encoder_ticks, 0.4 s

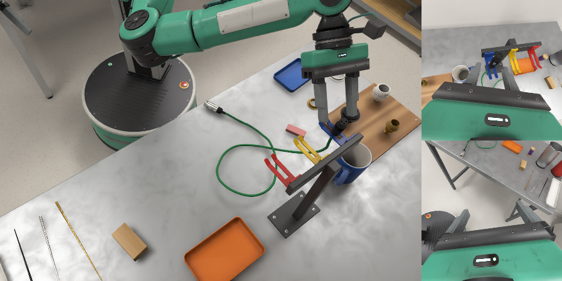R joints 65 31 -48 121 -98 74 -21, 504 15 221, 16 75 -64, 95 4 29, 110. L joints 90 15 67 89 -48 -94 121, 514 787 289, 59 38 -71, 57 -82 3, 50. Torso joints 507. Camera 953 667 794, -50 -15 -85, -32 95 3
2783,2397,1500,3423,929,2890,1814,110,3076,2218,2812,3066,1503,980,3428,50,507

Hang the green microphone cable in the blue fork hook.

2783,2397,1499,3424,928,2889,1814,110,3100,2204,2772,3158,1468,898,3381,90,507
